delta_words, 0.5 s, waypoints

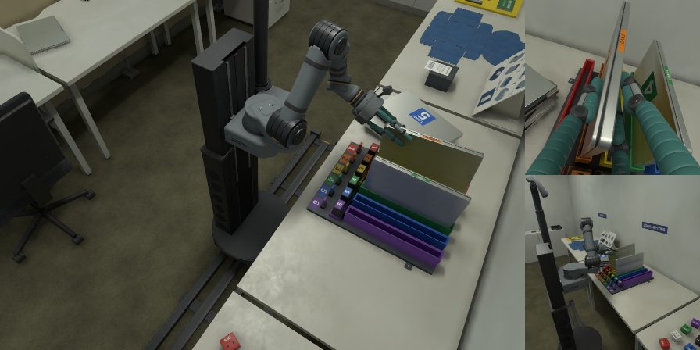R 492 940 882, 77 39 -50, 1 -79 -61, 31. Base. Camera 1192, 0 79 61, 100 0 0

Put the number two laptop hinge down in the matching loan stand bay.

R right 7 down 8 near 4 tipaway 3 tipleft 4 close 30 B500500500
